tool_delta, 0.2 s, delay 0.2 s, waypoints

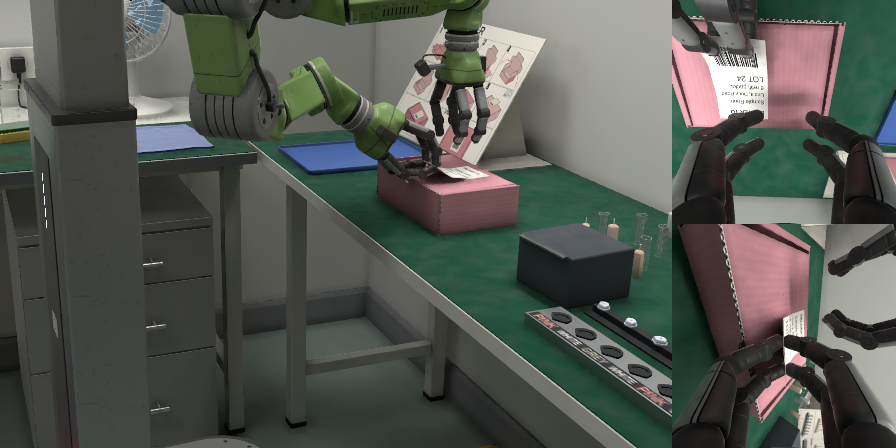R 164 431 1592, 76 57 30, 53 -82 21, 0, tips 19 -7 144, 18 7 145, -18 8 145, -18 -5 144. L 225 398 1686, 1 100 1, -41 -1 91, 46, tips 19 31 147, 18 -31 147, -18 -31 147, -18 31 147. Base. Camera 1281, 1 32 95, 100 -2 0

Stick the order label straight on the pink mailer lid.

R500500500500500500500t499504498i499497499m500494498r499507496 L515467544501502500501t500500500i500500500m500500500r500500500 B500500500
